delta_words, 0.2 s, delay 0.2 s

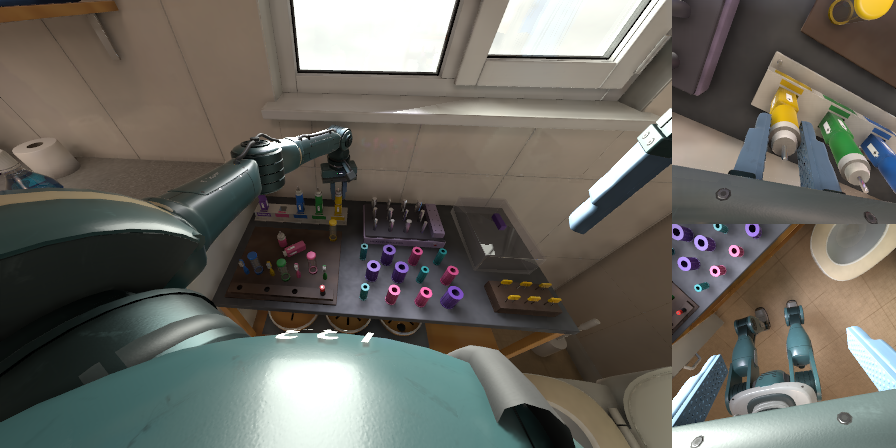R 267 136 105, 0 100 0, 85 0 -53, 110. L 8 503 611, 0 100 1, -98 0 -18, 25. Base. Head 32 47. Camera 604, 0 73 69, 100 0 0

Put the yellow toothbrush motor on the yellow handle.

R right 0 L right 0 ccw 5 open 15 B500500500
